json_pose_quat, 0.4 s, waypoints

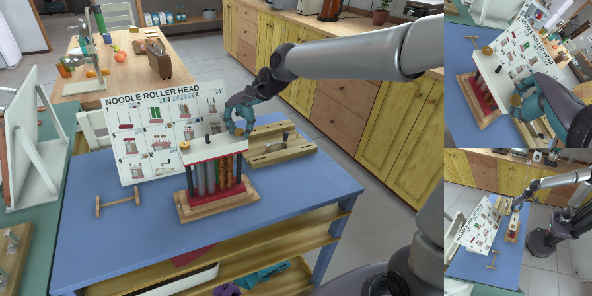R 534 126 241, 0 -1 -100, 86 52 -1, 28, tips 15 25 124, 24 67 126, 7 68 125, -10 40 66, -21 39 60. Base. Camera -16 361 645, 75 -25 -61, -34 -94 -3
{"arm": {"position": [0.534, 0.126, 0.241], "rotation": [0.000, 0.492, 0.871, -0.005], "gripper": 0.028, "thumb": [0.015, 0.025, 0.124], "index": [0.024, 0.067, 0.126], "middle": [0.007, 0.068, 0.125], "ring": [-0.010, 0.040, 0.066], "little": [-0.021, 0.039, 0.060]}, "base": [0.000, 0.000, 0.000]}

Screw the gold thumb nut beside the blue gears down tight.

{"arm": {"position": [0.532, 0.126, 0.240], "rotation": [-0.002, 0.687, 0.727, -0.006], "gripper": 0.006, "thumb": [0.016, 0.043, 0.120], "index": [0.023, 0.055, 0.123], "middle": [0.006, 0.057, 0.122], "ring": [-0.010, 0.040, 0.064], "little": [-0.021, 0.039, 0.058]}}
